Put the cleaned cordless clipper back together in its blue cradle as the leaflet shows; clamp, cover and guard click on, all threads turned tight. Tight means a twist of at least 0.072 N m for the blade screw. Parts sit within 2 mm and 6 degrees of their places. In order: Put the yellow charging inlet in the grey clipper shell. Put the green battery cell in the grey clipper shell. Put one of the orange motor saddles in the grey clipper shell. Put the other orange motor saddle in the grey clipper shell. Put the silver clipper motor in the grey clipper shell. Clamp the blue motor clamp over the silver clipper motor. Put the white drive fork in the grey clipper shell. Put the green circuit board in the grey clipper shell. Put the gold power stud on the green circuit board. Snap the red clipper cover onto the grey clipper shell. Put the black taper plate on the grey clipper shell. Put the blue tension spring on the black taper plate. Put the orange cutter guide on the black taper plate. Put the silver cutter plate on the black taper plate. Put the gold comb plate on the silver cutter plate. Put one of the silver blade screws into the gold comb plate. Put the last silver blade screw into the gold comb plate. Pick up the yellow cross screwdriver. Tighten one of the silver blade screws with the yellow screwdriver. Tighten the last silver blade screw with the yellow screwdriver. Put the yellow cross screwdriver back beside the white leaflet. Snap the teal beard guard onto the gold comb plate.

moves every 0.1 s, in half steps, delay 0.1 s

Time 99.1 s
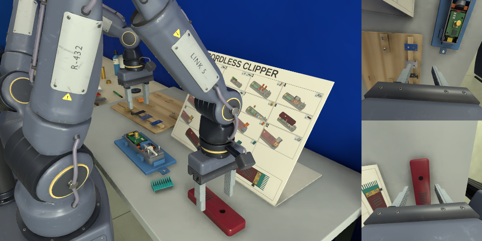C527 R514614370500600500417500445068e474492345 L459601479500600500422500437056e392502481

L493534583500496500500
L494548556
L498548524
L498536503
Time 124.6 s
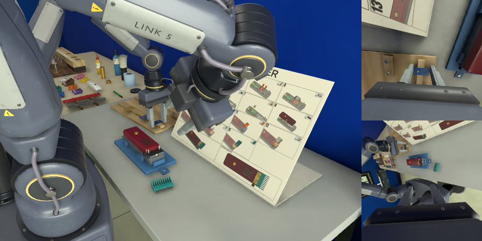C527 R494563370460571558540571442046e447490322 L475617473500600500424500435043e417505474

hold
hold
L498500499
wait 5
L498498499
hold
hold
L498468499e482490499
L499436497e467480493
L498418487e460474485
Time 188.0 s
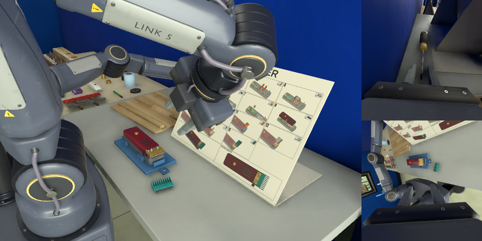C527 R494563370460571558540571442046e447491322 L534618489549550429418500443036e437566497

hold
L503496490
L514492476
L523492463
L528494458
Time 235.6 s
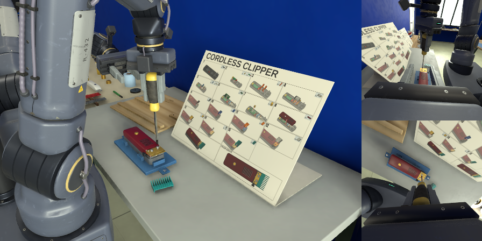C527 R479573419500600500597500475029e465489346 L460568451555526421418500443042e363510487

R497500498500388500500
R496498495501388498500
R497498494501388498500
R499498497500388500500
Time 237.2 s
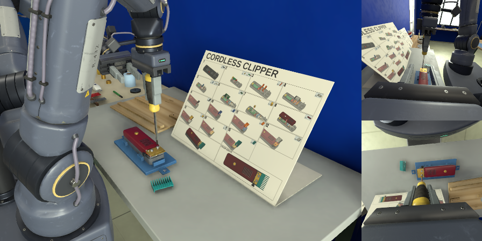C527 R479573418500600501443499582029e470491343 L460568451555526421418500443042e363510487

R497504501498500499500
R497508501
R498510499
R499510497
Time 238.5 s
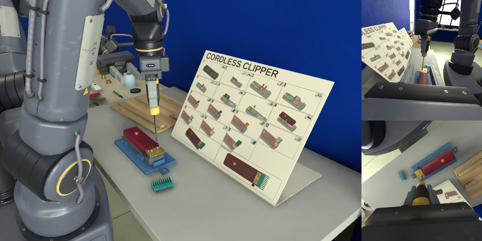C527 R479576418500600500498500600029e469490345 L460568451555526421418500443042e363510488

R500506500500608500500
R501504498502608501500
R500504500500608500500
R500504500500608500500
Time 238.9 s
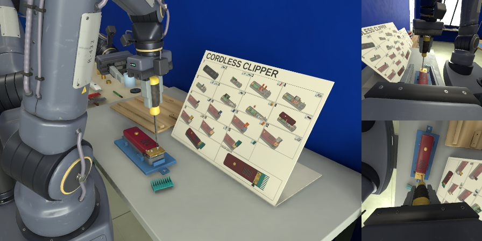C527 R479576419500600500569500572029e468490346 L460568451555526421418500443042e363510488

R500504500500608500500
R502504497502608501500
R500504496503610499500
R501504498500608500500
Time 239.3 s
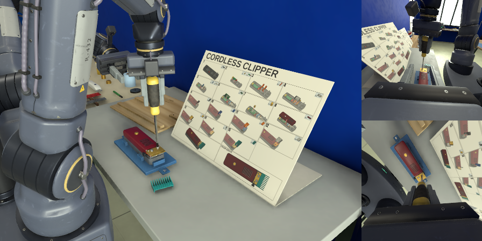C527 R479576419500600500600500502029e466489347 L460568451555526421418500443042e363510488

R499504497500606500500
R499504497500606500500
R500504496500610500500
R501504494502608501500
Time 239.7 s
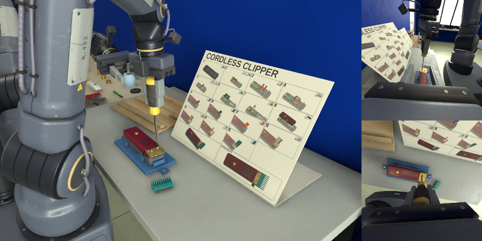C527 R479576419501600500573499431029e464489347 L460568451555526421418500443042e363510488

R501504494502606501500
R498504495500608500500
R498504495500608500500
R497504496500608500500
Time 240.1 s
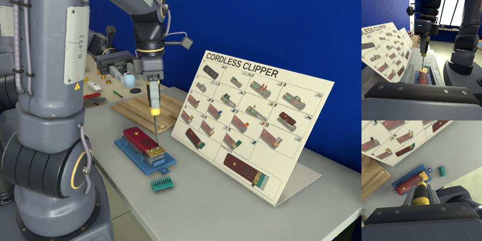C527 R480576419500600500504500400029e462488348 L460568451555526421418500443042e363510488

R497504496500610500500
R496504495500608500500
R497502494502598501500
R498498495502552501500
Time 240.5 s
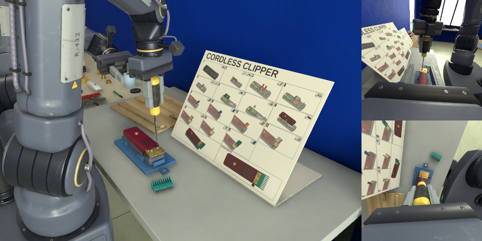C527 R479576418501600500433500426029e460488348 L460568451555526421418500443042e363510488

R499492497499496502500
R499490497500440500500
R498494499500406500500
R500498500500390500500
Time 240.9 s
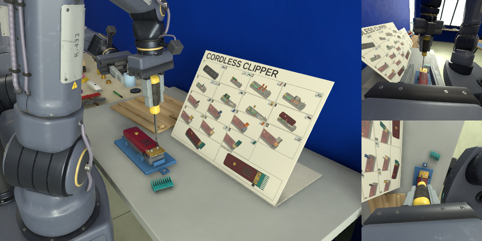C527 R479575418500600500444500417029e460488347 L460568451555526421418500443042e363510488

R500498500500386500500
R500498500500384500500
R498498499500388500500
R498500499500388500500
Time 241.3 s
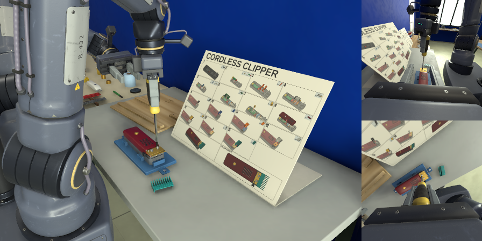C527 R479575419500600500522500402029e462488347 L460568451555526421418500443042e363510488

R498500499500384500500
R498500499500384500500
R498498499500386500500e502502501
R498498499500386500500
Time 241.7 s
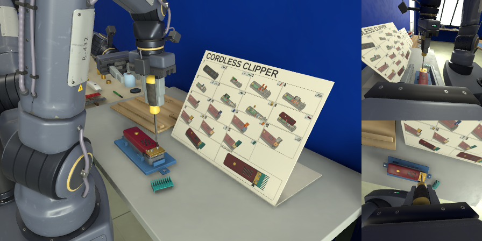C527 R479575419500600500587500451029e464489347 L460568451555526421418500443042e363510488

R495498497501388498500
R495498497501386498500
R498498499500388500500
R497500498498386499500
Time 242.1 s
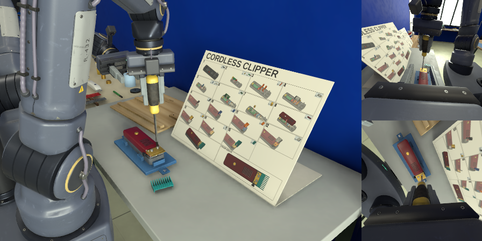C527 R479575419500600500595500530029e465489346 L460568451555526421418500443042e363510487

R497500496500384500500
R497498496500384500500
R499498497500386500500
R497498494501384498500
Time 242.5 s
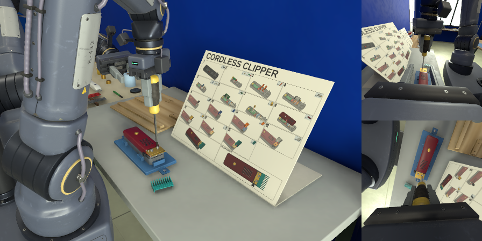C527 R479575419500600500542500591029e467490346 L460568451555526421418500443042e363510487

R498498495500386500500
R500498496500386500500
R501500498500394500500
R499502497500422500500
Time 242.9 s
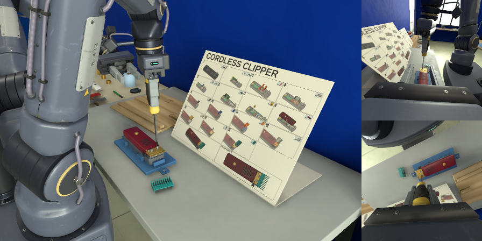C527 R479575418500600500462500592029e469491345 L460568451555526421418500443042e363510487

R497506496500456500500
R499506497500474500500
R499506497500480500500
R498504495502488501500
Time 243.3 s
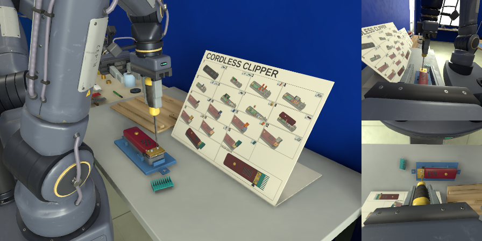C527 R479576418501600500434501575029e470491345 L460568451555526421418500443042e363510487

hold
hold
hold
R500504500499546502500
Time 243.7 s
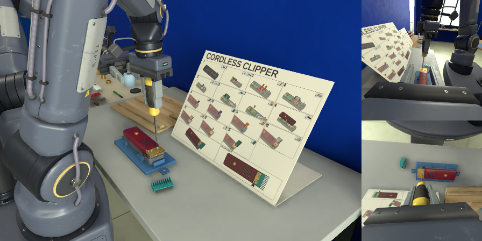C527 R479576418501600501431500572029e470491344 L460568451555526421418500443042e363510487

R499504502499590502500
R496504500500610500500
R497504501500606500500
R499504497502584501500
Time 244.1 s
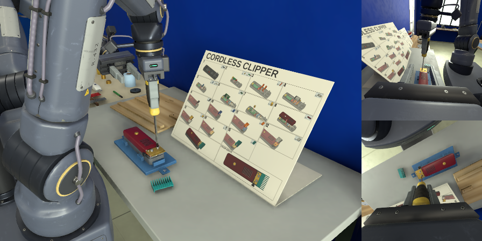C527 R478576418501600500484500599029e470491345 L460568451555526421418500443042e363510488

R499504497502558501500
R498504499500544500500
R498504499500540500500
R498504499500538500500
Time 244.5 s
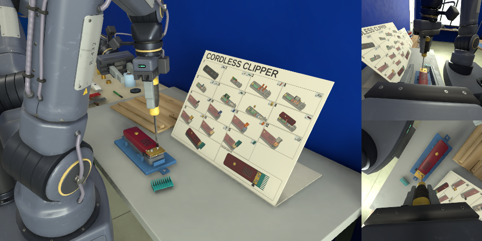C527 R478576419500600500525500597029e469491345 L460568451555526421418500443042e363510487

R499504497502542501500
R499504497502568501500
R500504500500596500500
R500504500500610500500
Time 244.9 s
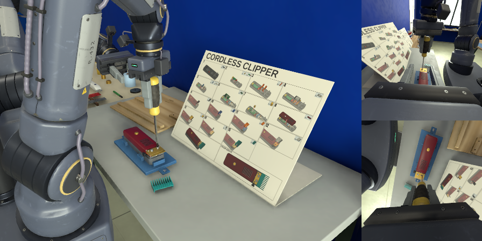C527 R479576419500600500560499580029e468490346 L460568451555526421418500443042e363510487

R500504500500616500500
R502504497502616501500
R502504497502616501500
R500504496502612501500
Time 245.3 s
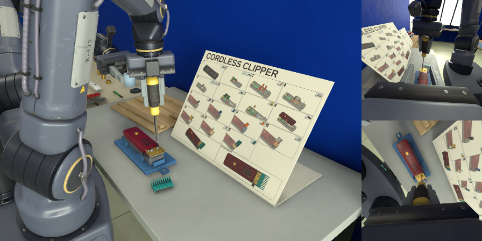C527 R479576419500600500599500511029e466490347 L460568451555526421418500443042e363510487

R499504497500610500500
R499504497500584500500e488496509
R499504497500558500500
R499504497500544500500
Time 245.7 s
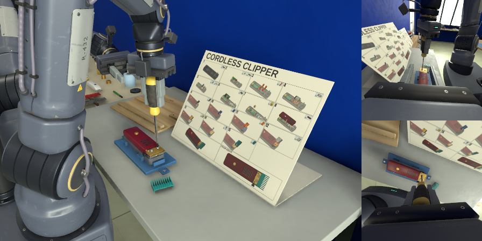C527 R479576419501600500585500447029e464489347 L460568451555526421418500443042e363510488

R499504497500540500500
R498504495502538501500
R498504495502542501500
R499504497500568500500
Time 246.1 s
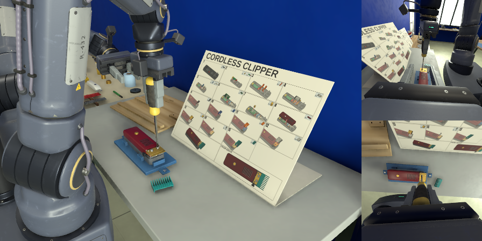C527 R479576419501600500567500426029e463489348 L460568451555526421418500443042e363510488

R501504498499596502500
R501504498499612502500
R499504493502614501500
R498504492503614499500
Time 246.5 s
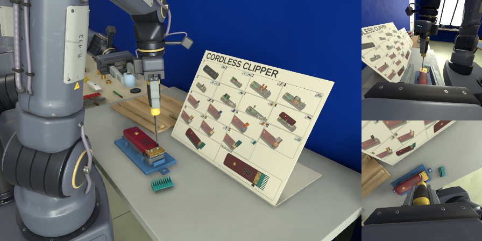C527 R480576419500600499506499400029e462488349 L460568451555526421418500443042e363510488

R499504493502612501500
R496504495500614500500
R496504495500604500500
R497498496500554500500
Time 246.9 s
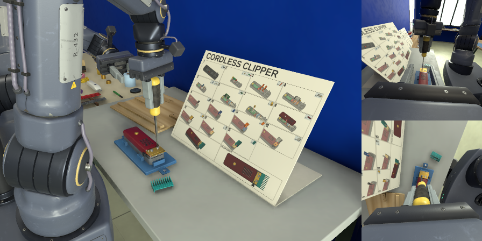C527 R479576418501600500433501426029e460488348 L460568451555526421418500443042e363510488

R498492499499498502500
R500492500499442502500
R499496497500406500500
R500498500500390500500
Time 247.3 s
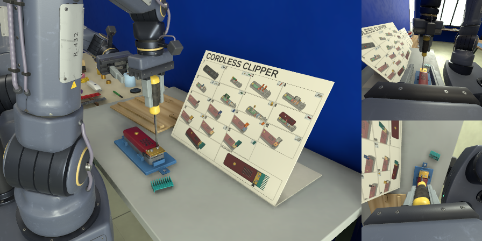C527 R479575418500600500443500418029e460488348 L460568451555526421418500443042e363510488

R500498500500388500500
R500498500500388500500
R498498499500384500500
R498498499500384500500
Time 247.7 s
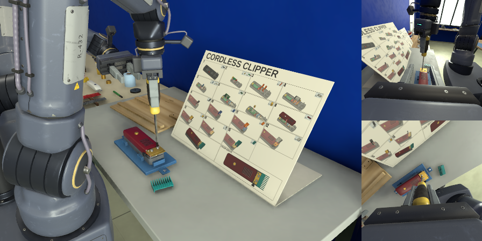C527 R479575419500600500520500402029e462488348 L460568451555526421418500443042e363510487

R498498499500386500500
R498498499500384500500
R497500498500388500500
R497500498500386500500
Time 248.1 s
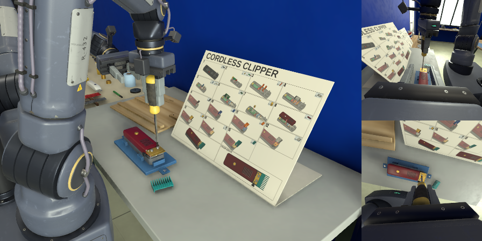C527 R479575419500600500587500450029e464489347 L460568451555526421418500443042e363510487

R497498498500388500500
R497498498500384500500
R497498498500388500500
R497500496500384500500e503502499
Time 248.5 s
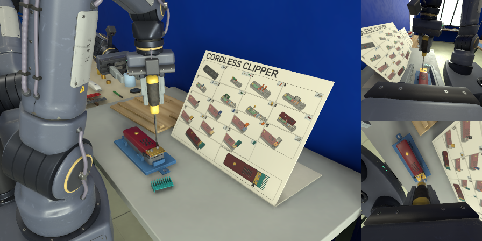C527 R479575419500600500596500529029e466489346 L460568451555526421418500443042e363510487

R499500497500386500500
R496498495501384498500
R497498494501384498500
R498498495500386500500
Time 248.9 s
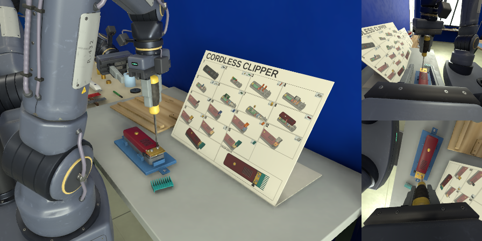C527 R478575419500600500543500590029e467490346 L460568451555526421418500443042e363510487

R500498496500386500500
R499498497500384500500
R499500497500390500500
R499502497500424500500
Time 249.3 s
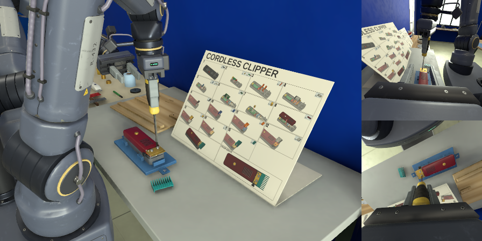C527 R478575418500600500462500593029e469491345 L460568451555526421418500443042e363510487

R499504497500458500500
R499506497500474500500
R499506497500480500500
R497504498500488500500
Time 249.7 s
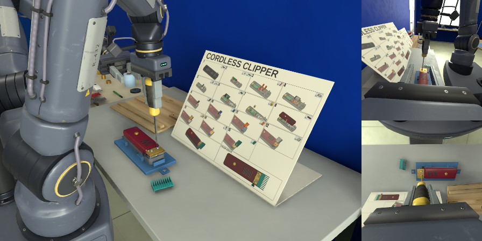C527 R479576418500600500435500576029e470491345 L460568451555526421418500443042e363510487

hold
hold
R499504497
R501504498501508503500
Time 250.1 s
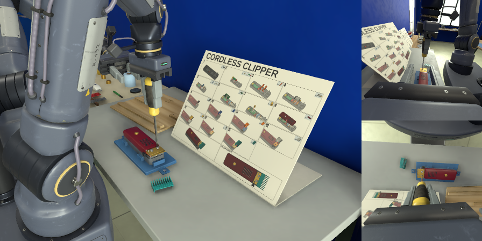C527 R478576418501600500432501573029e470491345 L460568451555526421418500443042e363510488

R501504498501546503500
R497504496502586501500
R497504501500606500500
R497504501500614500500
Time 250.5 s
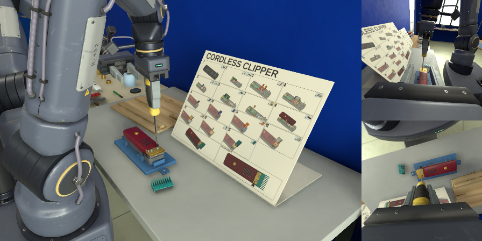C527 R479576418500600500466500594029e470491345 L460568451555526421418500443042e363510488

R497504501500614500500
R499504497502612501500
R501504498502614501500
R500504500500614500500
